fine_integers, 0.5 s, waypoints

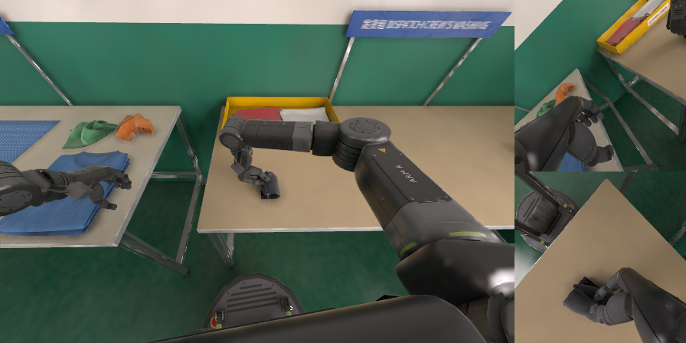R 455 -86 57, -7 -77 -63, 6 63 -78, 2, tips 16 34 126, 21 52 126, 7 51 126, -13 47 121, -28 48 109. L 403 343 132, 0 0 -100, -98 21 0, 50, tips 15 -14 124, 21 -79 125, 4 -79 125, -13 -80 122, -27 -82 110. Base. Head -8 48. Camera 96 -8 560, 62 -9 -78, -14 -99 1
45505,-8570,5689,-1295,-27959,13357,197,1621,3431,12555,2067,5161,12576,713,5095,12572,-1273,4727,12120,-2766,4846,10900,40286,34312,13178,19729,-24441,39,5024,1518,-1413,12428,2088,-7927,12498,424,-7946,12507,-1280,-7986,12164,-2743,-8232,10953,0,0,0,-1390,8366

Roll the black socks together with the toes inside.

45466,-8368,5532,-1266,-27936,13444,0,1937,7222,10762,1928,3267,11693,473,3983,12012,-1269,4752,12159,-2757,4843,10900,40248,34232,13226,19733,-24450,46,5015,1533,-1353,12446,2085,-7922,12500,425,-7952,12504,-1326,-8055,12207,-2826,-8177,10944,5,11,4,-1381,8362
